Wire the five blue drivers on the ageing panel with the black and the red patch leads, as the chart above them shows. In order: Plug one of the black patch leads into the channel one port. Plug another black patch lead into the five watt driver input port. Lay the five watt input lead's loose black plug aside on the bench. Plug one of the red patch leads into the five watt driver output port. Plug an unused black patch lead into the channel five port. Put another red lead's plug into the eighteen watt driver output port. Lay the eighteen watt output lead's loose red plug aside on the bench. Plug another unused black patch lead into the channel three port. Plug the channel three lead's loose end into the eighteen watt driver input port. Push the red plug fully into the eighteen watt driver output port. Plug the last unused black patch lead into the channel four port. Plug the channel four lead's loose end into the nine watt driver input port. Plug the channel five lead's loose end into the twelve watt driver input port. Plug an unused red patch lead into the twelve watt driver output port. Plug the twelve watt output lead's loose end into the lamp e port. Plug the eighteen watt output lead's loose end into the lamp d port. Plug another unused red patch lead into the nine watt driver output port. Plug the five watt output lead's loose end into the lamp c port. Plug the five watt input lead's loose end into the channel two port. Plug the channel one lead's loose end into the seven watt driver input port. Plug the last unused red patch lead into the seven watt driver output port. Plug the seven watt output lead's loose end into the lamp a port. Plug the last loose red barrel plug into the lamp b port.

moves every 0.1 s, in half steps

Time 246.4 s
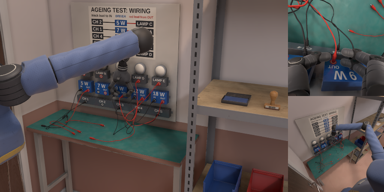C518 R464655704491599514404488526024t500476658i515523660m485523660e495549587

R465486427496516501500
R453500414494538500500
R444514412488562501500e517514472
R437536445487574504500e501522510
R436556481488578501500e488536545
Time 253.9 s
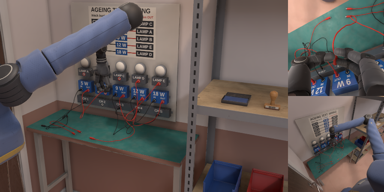C518 R442640686503600503433500574000t500486659i515504660m485512661e483523588

R543434519500436500500e492464479
R537462543499458498500e482482511
R533484557499478498500e478496533
R528494561499492498500e478506540
R520496548e483508534
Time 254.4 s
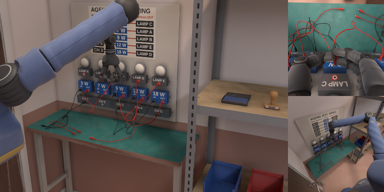C518 R453630698502600504411500545000t500486659i515503660m485512661e479517590

R513496530
R506494513t500513492
Rt500510494i500493496m500491495
hold
R496498499502500499500
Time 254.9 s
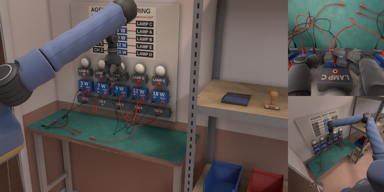C518 R455630702502600504411500545000t500486659i515503660m485512661e477518593

hold
hold
R498496499
hold
R498496501
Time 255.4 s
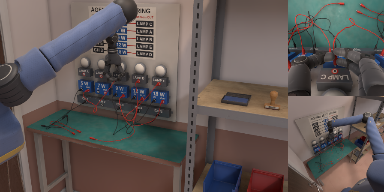C518 R455630702502600504411500545000t500486659i515503660m485512661e477518593

R499498504502500499500
R501498510504502499500
R504498513503502497500
R503498512
R501498510502500499500
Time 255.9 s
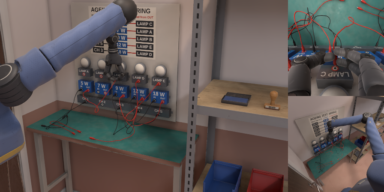C518 R456630705503600506411500546000t500486659i515503660m485512661e477518594

R500496508
R502496508502500499500
R503498510
R501498510
R501496512m500490495
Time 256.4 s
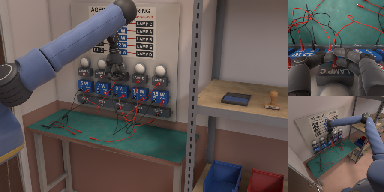C518 R457631707503600507411500546000t500486660i515503660m485512661e476519595

R504496515t500512493i500492495m500489494
R504496515t500513491i500491494m500488493
R504496513t500514491i500490494
hold
hold
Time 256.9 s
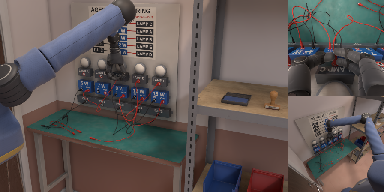C518 R458631709503600507411500546000t500485660i515503660m485512661e476520597

hold
hold
hold
R500496506t500512492i500492495m500489494
R499496502t500505496i500502498m500497496
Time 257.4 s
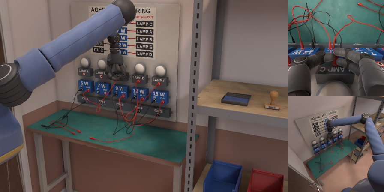C518 R458631709503600507411500546000t500485660i515503660m485512661e476520597

Rt500495498i500512499m500507498
R496496501t500490500i500512499m500511499
Rt500489502i500516501m500511500
R496492499t500494501i500515502m500509501
R493480491i500508501m500507500e495490497
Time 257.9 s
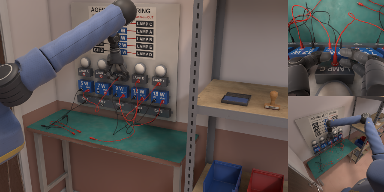C518 R458631709503600507411500546023t500475660i515521660m485522660e476520596

R486470481i500502500
R468478459500496500500i500499500m500500501
R449494444500490500500m500497500
R424518453498478501500
R403538474496468499500e488506524
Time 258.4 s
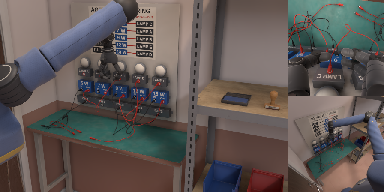C518 R447628699503600508407500538025t500475659i515523660m485524660e478516590

R390552492496460499500e475508544
R382554502498456501500m500499500e471514552
R385554504499454502500e470520554
R384556502499452502500e465522560
R386556501499454502500e462526563
